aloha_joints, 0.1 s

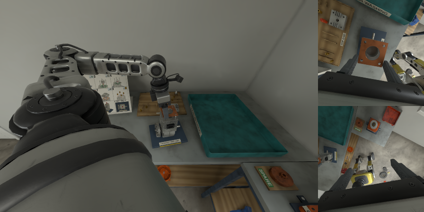R joints 159 38 -121 91 -39 107 -135, 346 -208 541, 0 0 -100, 0 -100 0, 110. L joints 86 91 -89 131 86 -79 14, 324 336 205, 13 -7 -99, -45 -89 1, 71. Torso joints 471. Base. Head 53 42. Camera 90 67 550, 45 59 -67, 80 -60 0
[1.509, 1.595, -1.561, 2.292, 1.508, -1.383, 0.239, 0.65, 2.778, 0.664, -2.120, 1.584, -0.685, 1.870, -2.350, 1.00, 0.471, 0.000, 0.000, 0.000, 0.924, 0.734]

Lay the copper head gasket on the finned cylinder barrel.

[1.484, 1.594, -1.577, 2.289, 1.482, -1.350, 0.240, 0.62, 2.779, 0.663, -2.120, 1.585, -0.684, 1.870, -2.349, 1.00, 0.471, 0.000, 0.000, 0.000, 0.923, 0.734]
